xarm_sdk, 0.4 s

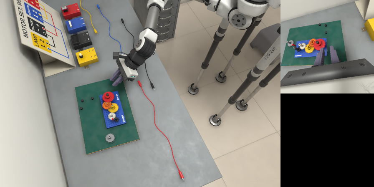R 830 -67 895, 69 -5 -72, -7 -100 -1, 19. Base. Camera 938 431 1756, -19 -40 -89, -89 46 -2
arm.set_servo_cartesian([830.1, -67.2, 894.6, -179.4, -44.0, -4.6])
arm.set_gripper_position(148)
base.move(0.0, 0.0, 0.0)

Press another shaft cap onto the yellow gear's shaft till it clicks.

arm.set_servo_cartesian([782.7, -97.9, 863.8, -179.9, -43.3, -5.4])
base.move(0.1, 0.0, 0.0)
